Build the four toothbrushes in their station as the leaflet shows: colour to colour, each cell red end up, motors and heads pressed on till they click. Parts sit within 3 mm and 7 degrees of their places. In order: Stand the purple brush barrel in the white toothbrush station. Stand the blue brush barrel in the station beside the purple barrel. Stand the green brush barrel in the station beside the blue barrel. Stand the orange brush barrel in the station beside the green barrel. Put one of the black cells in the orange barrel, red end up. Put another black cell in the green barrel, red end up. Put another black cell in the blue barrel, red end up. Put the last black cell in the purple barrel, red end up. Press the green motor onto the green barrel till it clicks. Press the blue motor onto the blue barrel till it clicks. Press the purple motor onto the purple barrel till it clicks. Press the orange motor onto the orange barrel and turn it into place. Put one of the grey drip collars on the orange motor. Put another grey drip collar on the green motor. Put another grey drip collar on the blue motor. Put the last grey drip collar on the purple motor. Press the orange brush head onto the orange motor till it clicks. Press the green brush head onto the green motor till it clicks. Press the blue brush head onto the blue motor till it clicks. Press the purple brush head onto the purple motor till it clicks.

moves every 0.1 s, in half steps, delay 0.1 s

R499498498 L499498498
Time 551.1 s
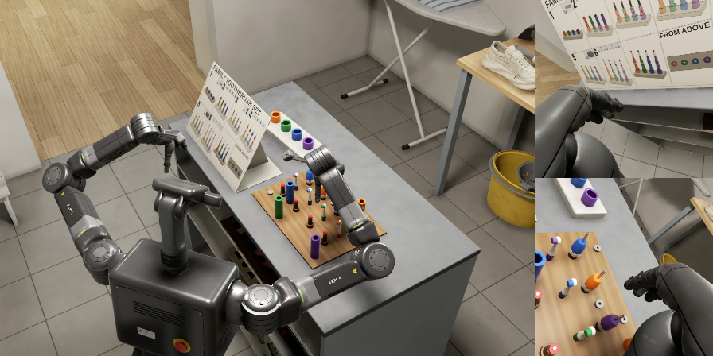C543 R532801571500600500535500594096t515488623i521606624m504606625r487607622l472604602e559797493 L415796602500600500465500406096t515512623i521394624m504394625r487393622l472396602e338784563

hold
Li501500500r500511501l500502501
Li502500500m501500500r500542494l502524507
Li502500500m502500500r502564467l506554496
Lr503552448l507561468
Lr502523455l504538454
Lr501503476l502512463
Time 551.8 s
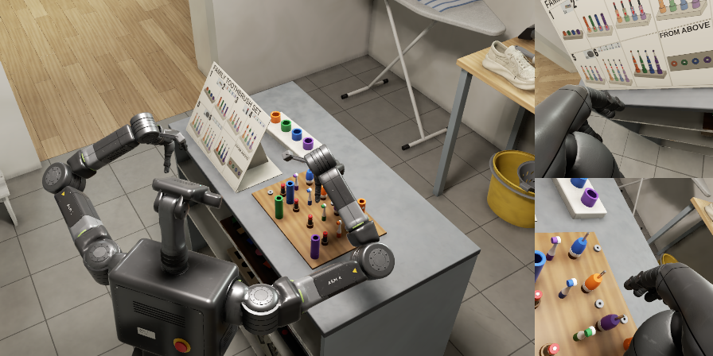C543 R532801571500600500535500594096t515488623i521606624m504606625r487607622l472604602e559797493 L415796602500600500465500406096t515512623i523394624m506394625r489457592l477450598e338784563

Ll500500483
Lr500500497
R498494496 L498494496r500500498
R498484496e499480494 L498484496e505498502
R498470496502500499500e499464487 L500470496502500499500e509492501
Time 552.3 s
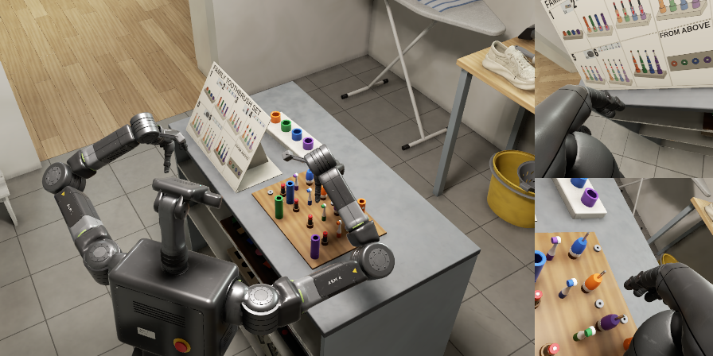C543 R532801571500600500535500594096t515488623i521606624m504606625r487607622l472604602e559796493 L415796601500600500465500406096t515512623i523394624m506394625r490460567l478461560e338784563

R500458496e497450484 L499460494e510480498
R499454494e494448487 L499454494e512474497
R500446496e491442489 L499446498e514468498
R499446498e492442491 L499446498e511462495
R500456500e493450490 L500456500e508464492
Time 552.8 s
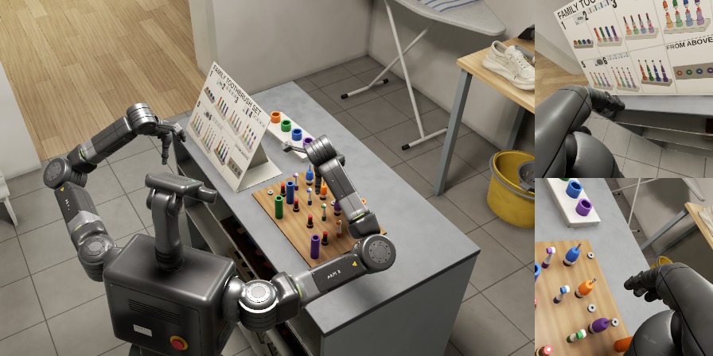C543 R532790570500600501535499594096t515488623i521606624m504606625r487607622l472604602e558784490 L415785601500600500465501406096t515512623i523394624m506394625r490460566l478462560e341779563

R499462498e493454490 L499462498e506468493
R499458498e493452490 L499458498e506466493
R499456498e494452492 L501456497e506464493
R499458498e494454492 L501460497e506464493
R499458498e494452492 L499460498e504464494
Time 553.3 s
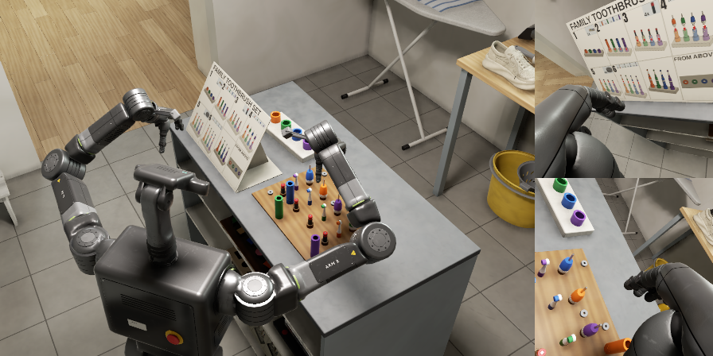C543 R532778570500600501535499594096t515488623i521606624m504606625r487607622l472604602e556770487 L415774601500600500465501406096t515512623i523394624m506394625r490460566l478462560e342769561

R500460500e495454493 L500458500e504466494
R500462500e495458493 L500460500e507468495
R499460498e495456493 L499458498e505464496
R499462498e496460495 L499464498e505468496
R501462497e496460495 L499464498e506470498
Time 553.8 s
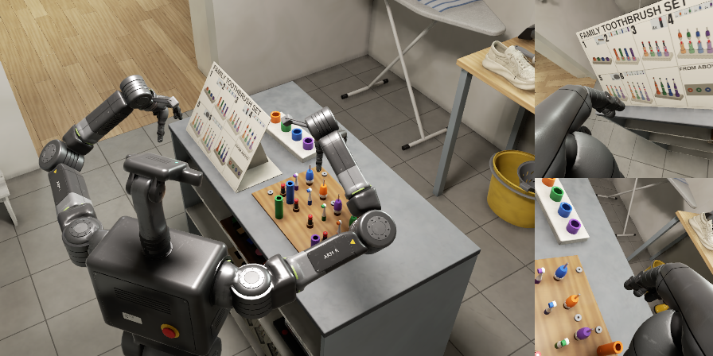C543 R532768570500600500535500594096t515488623i521606624m504606625r487607622l472604602e554758485 L415763601500600500465500406096t515512623i523394624m506394625r490460566l478462560e344759559

R500462500e496460495 L499462498e506470498
R499464498e496460495 L499464498e506470498
R499460498e497456497 L501460497e507464497
R499456498e496450495 L502456499e508462499
R499454498e497450497 L500454500500500500500e508462499
